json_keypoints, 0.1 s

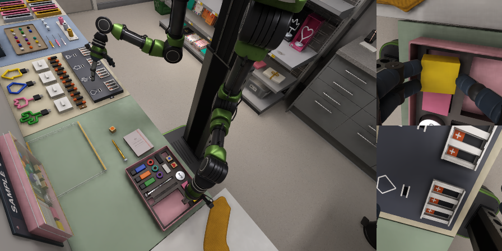R 422 -360 958, 0 0 -100, -87 -50 0, 126, tips 0 -75 146, 12 74 147, -12 74 147. L 336 433 899, -21 -2 -98, 97 9 -21, 35, tips 0 26 145, 12 -26 147, -12 -26 146. Base. Camera 612 554 1730, -43 -41 -80, -83 54 16
{"right": {"points": [422.1, -359.7, 1078.1, 485.0, -323.3, 957.9, 358.5, -396.4, 958.3], "thumb": [0.0, -75.0, 145.5], "index": [11.5, 73.7, 146.7], "middle": [-11.5, 73.7, 146.7]}, "left": {"points": [361.3, 435.9, 1016.1, 363.3, 435.9, 893.0, 309.3, 430.6, 904.6], "thumb": [0.0, 26.4, 145.3], "index": [11.5, -26.1, 146.7], "middle": [-11.5, -26.1, 146.4]}, "base": [0.0, 0.0, 0.000]}

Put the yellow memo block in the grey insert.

{"right": {"points": [422.3, -359.8, 1078.1, 485.1, -323.3, 957.8, 358.6, -396.4, 958.4], "thumb": [0.0, -74.8, 145.6], "index": [11.5, 73.6, 146.8], "middle": [-11.5, 73.6, 146.8]}, "left": {"points": [362.0, 435.6, 1003.5, 356.5, 434.3, 881.9, 316.8, 430.4, 890.7], "thumb": [0.0, 17.4, 143.0], "index": [11.5, -18.2, 144.8], "middle": [-11.5, -20.0, 144.9]}}
